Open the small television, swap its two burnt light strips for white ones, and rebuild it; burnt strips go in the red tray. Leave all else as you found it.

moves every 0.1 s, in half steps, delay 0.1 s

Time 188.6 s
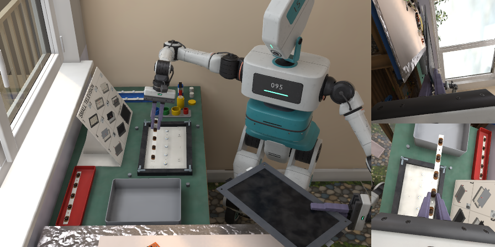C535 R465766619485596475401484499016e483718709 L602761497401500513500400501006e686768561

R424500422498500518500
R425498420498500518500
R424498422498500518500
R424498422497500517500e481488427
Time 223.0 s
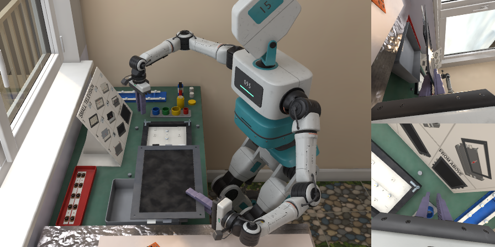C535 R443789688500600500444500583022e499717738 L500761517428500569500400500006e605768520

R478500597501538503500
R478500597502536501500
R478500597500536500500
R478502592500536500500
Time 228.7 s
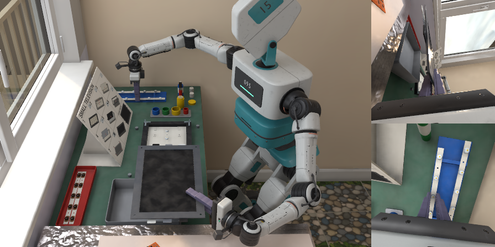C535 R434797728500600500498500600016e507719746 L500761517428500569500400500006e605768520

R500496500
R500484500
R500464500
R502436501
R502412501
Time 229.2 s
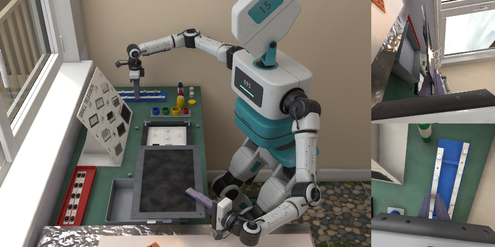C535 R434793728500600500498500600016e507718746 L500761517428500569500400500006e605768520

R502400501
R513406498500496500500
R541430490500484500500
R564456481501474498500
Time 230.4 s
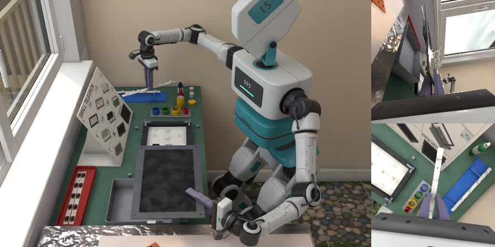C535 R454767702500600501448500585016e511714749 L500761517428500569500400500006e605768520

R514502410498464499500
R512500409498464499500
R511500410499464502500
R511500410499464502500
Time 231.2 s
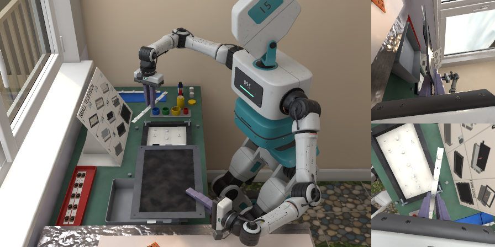C535 R458767661500600500411500545016e491711727 L500761517428500569500400500006e605768520

R511500410497464501500
R511502410497464501500
R511510410499464502500
R511526417499468502500
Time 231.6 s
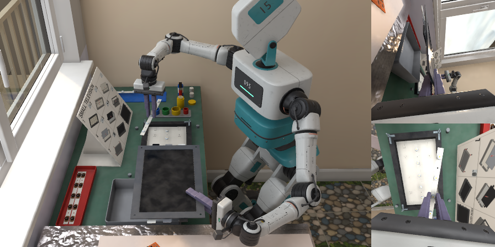C535 R460767641500600500402500518016e484710711 L500761517428500569500400500006e605768520

R509560444498478499500
R505586470498488499500e494532480
R500596488e499534494 Le497504505
R499592497
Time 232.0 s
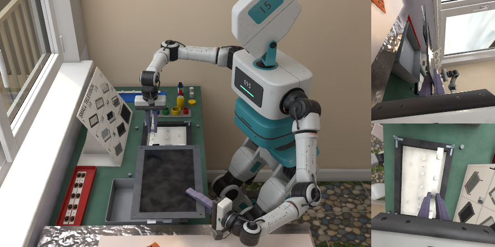C535 R461779628501600501400501500016e480714700 L500761517428500569500400500006e605767520

R502572501499500502500
R502546501
R501522503
hold
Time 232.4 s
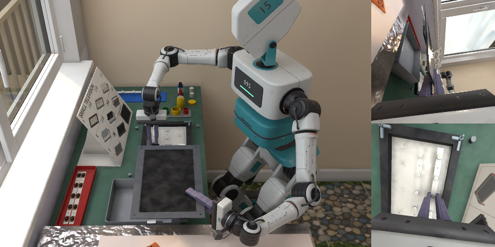C535 R462796627500600500400500499016e480721700 L500761517428500569500400500006e605768520

hold
hold
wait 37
R501504498
R501508498
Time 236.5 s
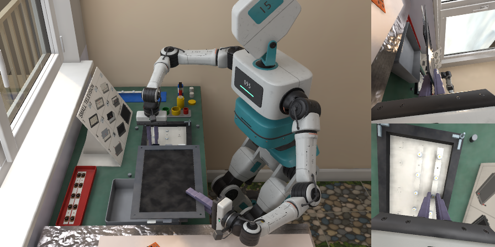C535 R461796627500600500400500500016e480721700 L500761517428500569500400500006e605768520

R502512501
R502512501
R500508500
hold
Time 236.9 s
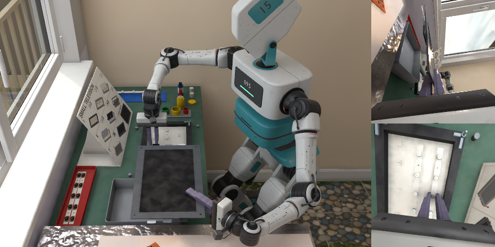C535 R462799627500600500400500500016e480722700 L500761517428500569500400500006e605768520

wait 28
R500502500500500500510
R500502500500500500506
hold
hold
hold
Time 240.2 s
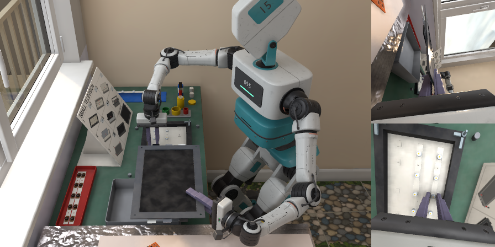C535 R461799627500600500400500500026e480722700 L500761517428500569500400500006e605768520

hold
R502498501
R502478501
R500452500500502500500
R500424500500512500500
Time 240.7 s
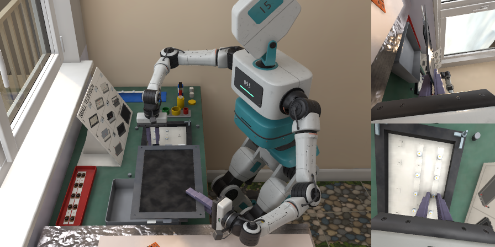C535 R462797627500600500400500500022e480722700 L500761517428500569500400500006e605768520

R499404502500522500500
R497396508500528500500
R494402522500530500500
R484430553500532500500
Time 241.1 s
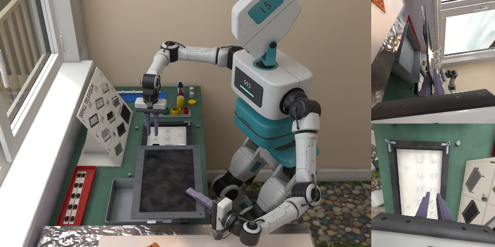C535 R461780628500600500401500511022e480714701 L500761517428500569500400500006e605768520

R473460582501532498500e518480565
R466484597501530498500
R466496601500528500500
R466500604500528500500
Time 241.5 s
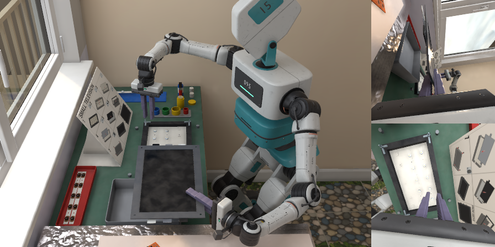C535 R457767641500600500406500535022e484709713 L500761517428500569500400500006e605768520

R466500604501528498500
R466500604503528499500
R466500604502528501500
R468500605502528501500
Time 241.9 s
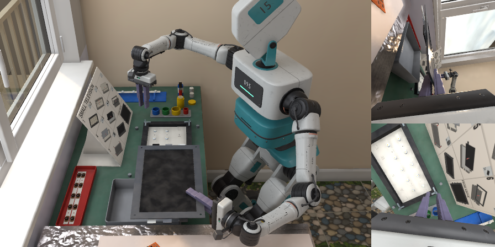C535 R450767664500600499416501555022e492711728 L500761517428500569500400500006e605768520

R469500603500528500500
R469500603500526500500
R471500604502526501500
R471500604502528501500e527498528
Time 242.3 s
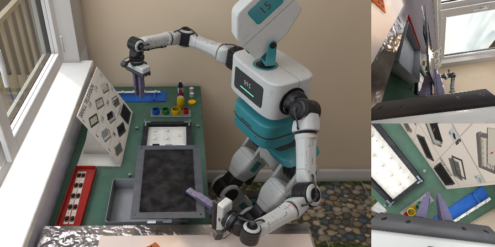C535 R442767691500600499432501573022e499713738 L500761517428500569500400500006e605768520

R471498604502528501500e520498522
R469498603502528501500e515498514
R471500604502528501500
R471500604502528501500
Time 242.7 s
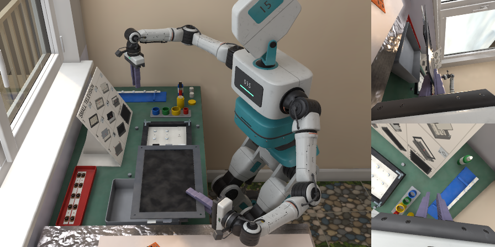C535 R436767714500600500449500586022e504713743 L500761517428500569500400500006e605768520

R471502604502528501500
R471514600502530501500
R473532589502532501500
R481562561502532501500
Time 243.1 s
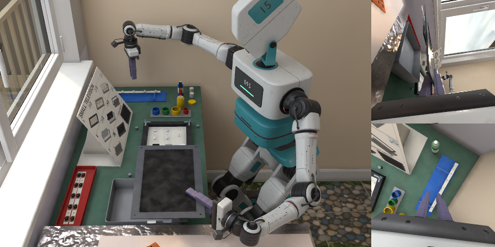C535 R430768737500600500470501595022e504713743 L500761517428500569500400500006e605768520

R488590530502530501500
R495598511502528501500
R498588503502524501500
R500552500501514503500
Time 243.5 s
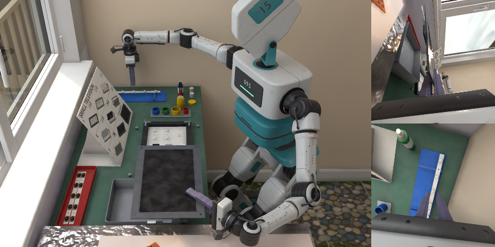C535 R427786746501600500493500600022e502717741 L500761517428500569500400500006e605768520

hold
hold
hold
hold
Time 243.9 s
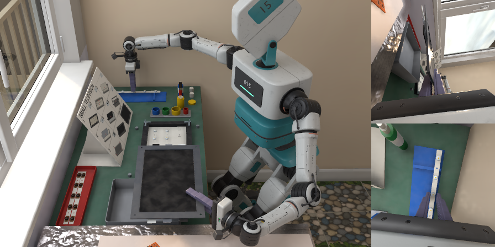C535 R427792746500600500499500600022e502719742 L500761517428500569500400500006e605768520

hold
R500500500
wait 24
R500518500498498499507
R500534500
R501526503
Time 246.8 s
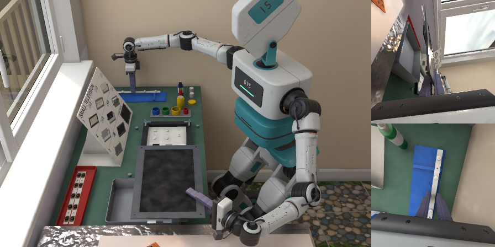C535 R427795746500600500498500600022e502719741 L500761517428500569500400500006e605768520

hold
hold
hold
R500500500
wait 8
R500500500500500500471
hold
hold
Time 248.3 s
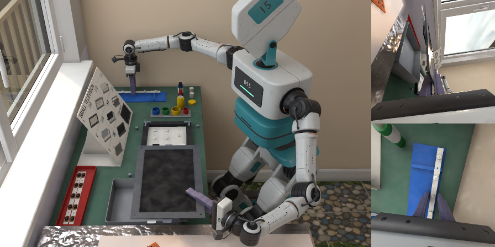C535 R427797746500600500498500600029e501720741 L500761517428500569500400500006e605768520

hold
hold
hold
R500492500
R500478500
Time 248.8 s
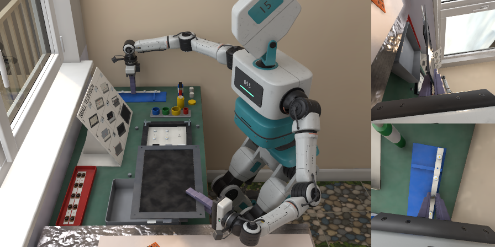C535 R427797746500600500498500600016e501720741 L500761517428500569500400500006e605768520

R500454500
R500424500
R502404501
R502394501
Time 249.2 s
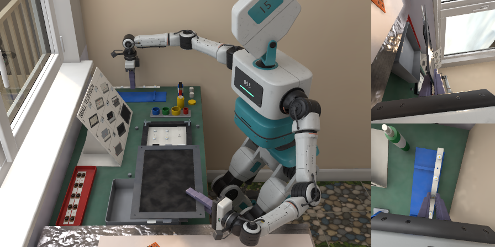C535 R427787746500600500498500600016e502718742 L500761517428500569500400500006e605768520

R507396493501496498500
R517404476501490498500e506470501
R533426454501480498500
R551460433500472500500
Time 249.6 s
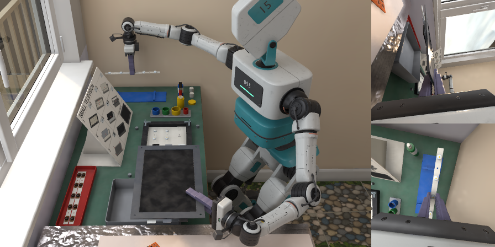C535 R429764743500600500494500600016e503712742 L500761517428500569500400500006e605768520

R562486416498466499500
R565498411498464496500
R564502408498464496500
R562502407497464498500
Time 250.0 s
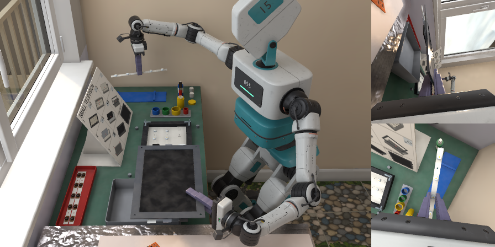C535 R441759726500600501470499596016e510713748 L500761517428500569500400500006e605768520

R562500407497464498500
R559502405498462499500
R557502404499462497500
R556502403498464496500
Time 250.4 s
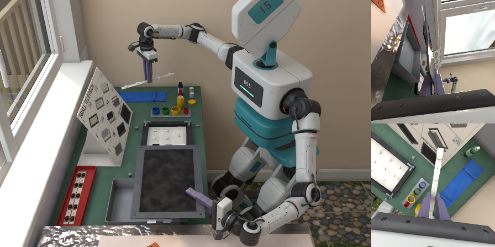C535 R454759706499600501445499583016e511713749 L500761517428500569500400500006e605768520

R554502402497464498500e474490477
R552502401498462499500e468484471
R550500399498464499500
R549500398497464498500
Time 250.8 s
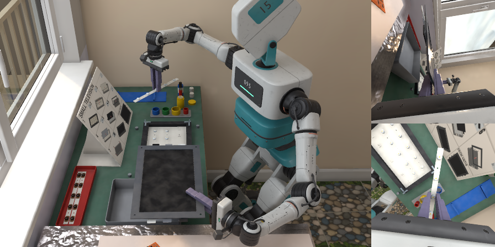C535 R465759684500600501424499565016e505711744 L500761517428500569500400500006e605768520

R548500400497464498500
R548500400498464499500
R548500400498464499500e454478429
R547500402498464499500
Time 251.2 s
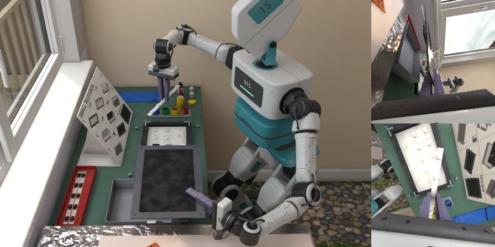C535 R475759662500600500409500541016e495708732 L500761517428500569500400500006e605768520

R547500402498464499500
R547502402498464499500
R542518409498466499500
R536546423498472499500
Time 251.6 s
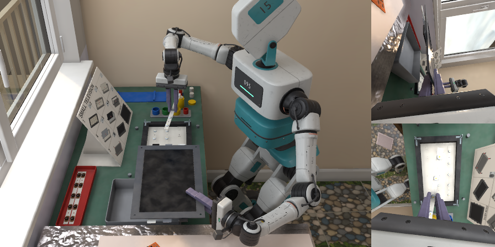C535 R484759642500600501402500518016e485704713 L500761517428500569500400500006e605768520

R523576451497482501500
R511596479497492501500
R502606497e497544498
R499604502e498542503
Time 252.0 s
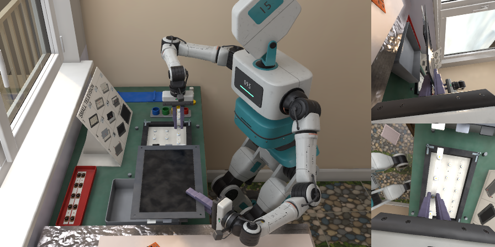C535 R490771628500600500400500500016e481710702 L500761517428500569500400500006e605768520

R499588502e500536500
R501566503e501532498
R502540501e501522503
R500516500
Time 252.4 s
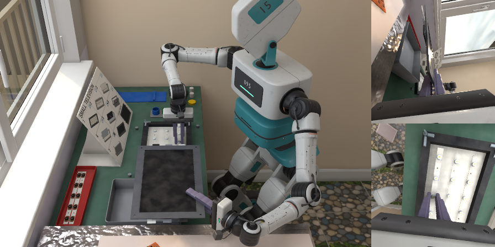C535 R491794628501600500400501499016e481719702 L500761517428500569499400500006e605768520

hold
hold
hold
hold
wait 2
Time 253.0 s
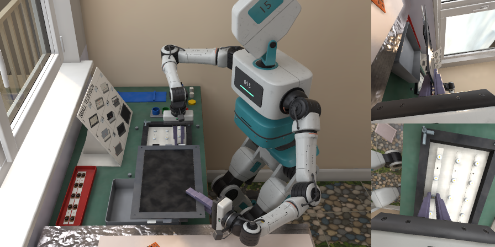C535 R491796627500600500400500500016e481720702 L500761517428500569500400500006e605768520

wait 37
R500504500
R500508500
R500512500
R500514500
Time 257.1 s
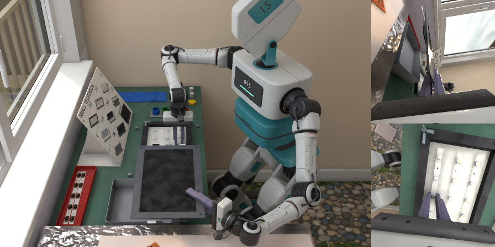C535 R490797627501600500400501500016e481720702 L500761517428500569500400500006e605768520

R500510500
hold
hold
hold
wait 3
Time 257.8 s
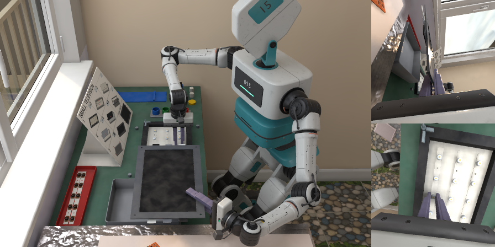C535 R490799627501600500400501500016e481721701 L500761517428500569500400500006e605768520

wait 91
R500500500500500500513
hold
hold
hold
hold
R500486500
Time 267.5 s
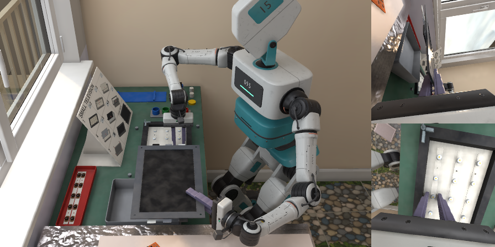C535 R490799627500600500400500500029e481721701 L500761517428500569500400500006e605768520

R500466500 L500496504
R493446507 L498498527502500504500
R483434516 L495500553500500504500
R475426522 L494500581500502504500
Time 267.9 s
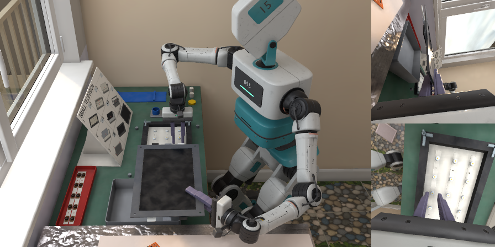C535 R489790628500600500400500500029e481718703 L499762521427501569499400501006e606769521

R471422524502500501500 L493500599500504504500
R468422525 L493504606500504504500
R468422525 L492504608500502504500
R471426524e509466520 L492504608500502504500
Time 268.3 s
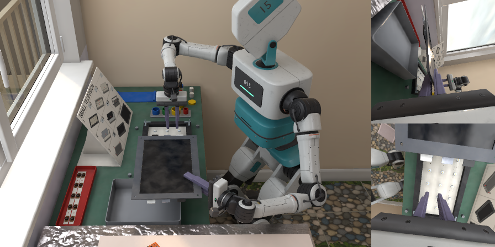C535 R482773634500600500400500500029e482711708 L498763543427504569499400505006e613775527

R475434522e509466512 L492502608499504506500
R483460513e504484505 L492504608499506506500
R495486504e500498500 L491504610500504504500
Re499498497 L491504610498502503500
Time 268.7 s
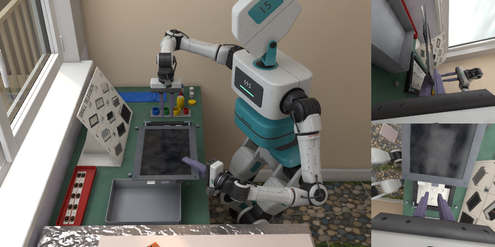C535 R478761637500600500400500500029e484705712 L496765566428507569500400509007e616780533

L491504610498504503500
L492504608500504504500
L491502610499504506500
R500500500 L491504610497504505500
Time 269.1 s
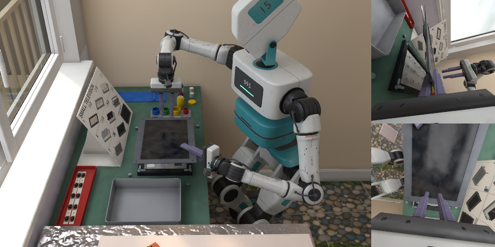C535 R478761637500600500400500500029e484705711 L495767590428510568499401513007e615783538

L491506605e472528549
L494522578502504504500
L497540547502504504500
L498552522
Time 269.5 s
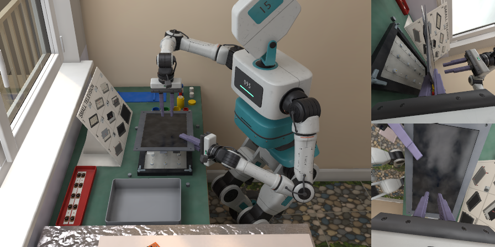C535 R478761638500600500400500500029e484705711 L493770608429511569500401516006e610788546

L499546509502500504500
L500528500
L500506500
hold
